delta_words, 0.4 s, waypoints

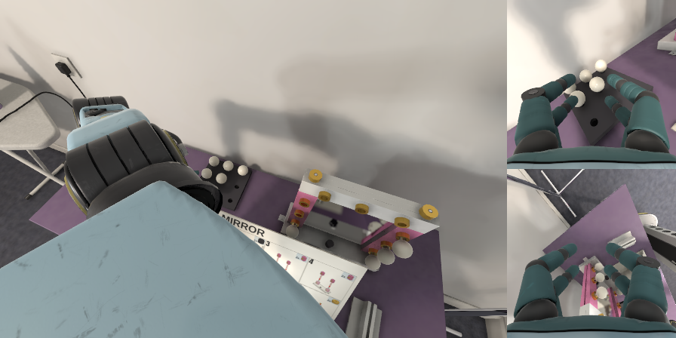R 485 422 -24, 0 100 -1, -84 0 -54, 39, tips 18 -27 131, 19 28 131, -19 27 131, -19 -27 131. L -186 640 374, 74 21 63, 55 34 -76, 42, tips 19 29 131, 19 -29 131, -19 -29 131, -19 29 131. Base. Head 52 56. Camera 1480, 0 83 56, 100 0 0

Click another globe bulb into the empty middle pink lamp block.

R right 0 tipaway 0 close 1t500500500i500500500m500500500r500500500 L left 12 down 34 away 50 tipnear 17 ccw 20 tipright 10 open 1t500500500i500500500m500500500r500500500 E499500
